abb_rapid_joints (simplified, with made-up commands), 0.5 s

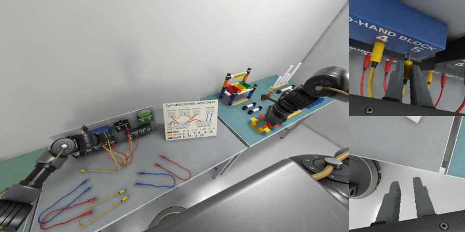R joints 55 102 -60 115 -69 8 78, 329 -583 342, 21 12 -97, 48 -88 0, 20. L joints 43 30 -48 82 -43 -45 100, 681 221 174, 62 -16 -77, 7 -96 26, 11. Torso joints 916. Base. Head -21 46. Camera 125 -30 812, 65 -25 -72, -37 -93 0
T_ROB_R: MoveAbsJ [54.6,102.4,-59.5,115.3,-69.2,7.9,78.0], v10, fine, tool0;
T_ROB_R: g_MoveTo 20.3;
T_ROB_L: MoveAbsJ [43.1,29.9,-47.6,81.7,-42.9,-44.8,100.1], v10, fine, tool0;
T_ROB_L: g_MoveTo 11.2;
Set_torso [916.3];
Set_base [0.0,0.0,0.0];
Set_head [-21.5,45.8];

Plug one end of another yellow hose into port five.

T_ROB_R: MoveAbsJ [54.6,102.2,-59.4,115.1,-69.4,7.9,77.9], v10, fine, tool0;
T_ROB_L: MoveAbsJ [44.1,29.0,-47.8,79.0,-42.3,-43.8,98.8], v30, fine, tool0;
T_ROB_L: g_MoveTo 0.0;
Set_base [0.1,0.0,0.0];
